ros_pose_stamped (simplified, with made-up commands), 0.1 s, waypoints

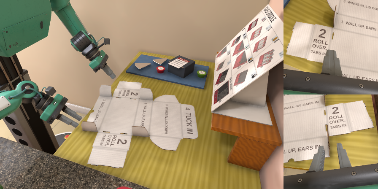R 378 -158 70, 76 13 -64, 17 -99 0, 27. L 429 109 131, 59 9 -80, 17 -99 1, 0. Base. Camera 771 -601 617, -21 76 -61, 96 27 0
right_pose: {position: {x: 0.3775, y: -0.1576, z: 0.0695}, orientation: {x: -0.903, y: -0.075, z: -0.422, w: 0.036}}
right_gripper: {position: 0.0270}
left_pose: {position: {x: 0.4295, y: 0.1091, z: 0.1306}, orientation: {x: -0.946, y: -0.083, z: -0.313, w: 0.022}}
left_gripper: {position: 0.0000}
base: {forward: 0.0000, left: 0.0000, turn_left: 0.000}

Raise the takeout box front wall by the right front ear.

right_pose: {position: {x: 0.3989, y: -0.1482, z: 0.0497}, orientation: {x: -0.905, y: -0.076, z: -0.417, w: 0.039}}
left_pose: {position: {x: 0.4297, y: 0.1092, z: 0.1305}, orientation: {x: -0.948, y: -0.081, z: -0.308, w: 0.020}}
base: {forward: -0.0002, left: 0.0004, turn_left: 0.000}
